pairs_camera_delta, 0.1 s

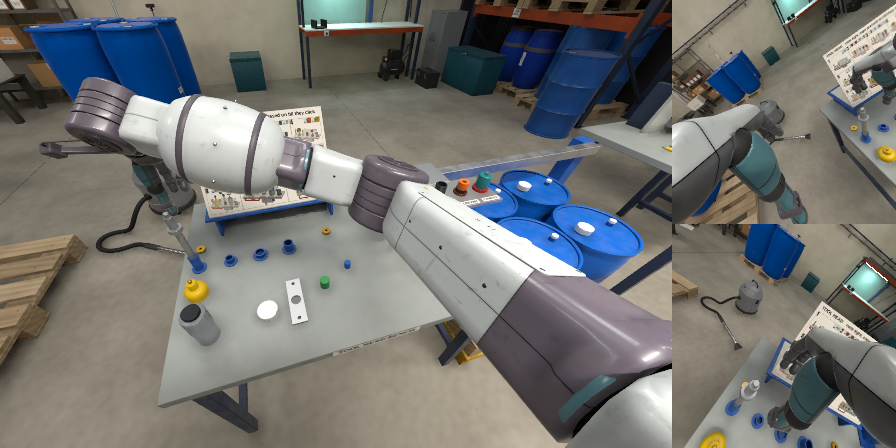R -389 -68 604, 0 73 68, -28 -66 70, 72, tips 22 12 153, 33 104 154, 9 104 154. L -648 -31 341, 0 72 70, 25 67 -69, 119, tips 21 14 152, 30 -130 154, 6 -130 154. Base. Head -14 44. Camera 648, 0 -72 -69

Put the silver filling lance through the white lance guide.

R: position x=-32 y=+7 z=-2 rotation rx=+0.4 ry=-0.4 rz=+0.3 grip=-1 index index_x=+1 index_y=-1 index_z=+0 middle middle_x=+0 middle_y=+0 middle_z=+0 | L: position x=+0 y=+0 z=+0 rotation rx=+0.1 ry=+0.1 rz=-0.1 thumb thumb_x=+0 thumb_y=+0 thumb_z=+0 | base forward=+0 left=+0 turn_left=+0.0
